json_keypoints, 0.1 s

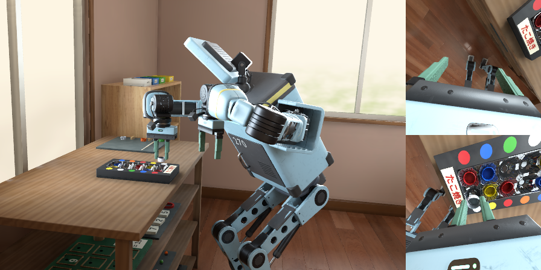R 481 -50 78, 0 0 -100, 80 -59 0, 29. L 373 143 132, 1 1 -100, 0 -100 -1, 110. Base. Camera 1024 1337 453, -45 -87 -19, -89 45 4
{"right": {"points": [481.0, -49.7, 197.7, 461.0, -35.5, 77.8, 500.3, -64.6, 77.7]}, "left": {"points": [372.2, 142.8, 251.8, 373.1, 78.4, 131.5, 373.0, 208.4, 132.2]}, "base": [0.0, 0.0, 0.000]}

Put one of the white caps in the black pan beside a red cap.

{"right": {"points": [481.1, -49.7, 194.3, 463.4, -37.3, 74.3, 498.1, -62.9, 74.3]}, "left": {"points": [372.3, 142.9, 251.8, 373.1, 78.6, 131.5, 373.1, 208.6, 132.2]}, "base": [0.1, 0.1, 0.000]}
